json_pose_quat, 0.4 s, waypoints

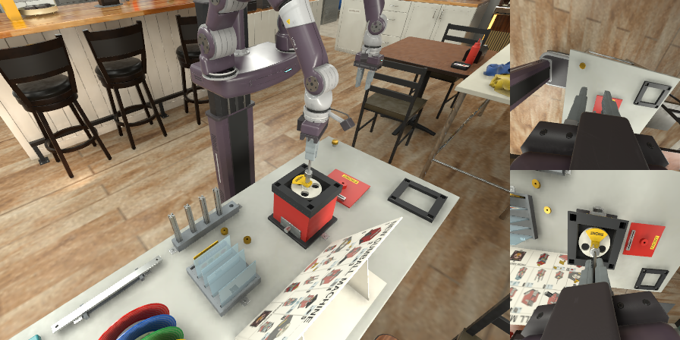R 481 -196 298, 0 0 -100, -31 95 0, 7. L 354 313 321, 0 0 -100, 100 5 0, 30. Base. Camera 835 -742 772, -57 52 -64, 69 73 -2
{"right": {"position": [0.481, -0.196, 0.298], "rotation": [0.002, -0.157, 0.988, 0.001], "gripper": 0.007}, "left": {"position": [0.354, 0.313, 0.321], "rotation": [0.000, 0.691, 0.723, 0.001], "gripper": 0.030}, "base": [0.000, 0.000, 0.000]}

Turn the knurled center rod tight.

{"right": {"rotation": [0.001, -0.157, 0.988, 0.001], "gripper": 0.019}}
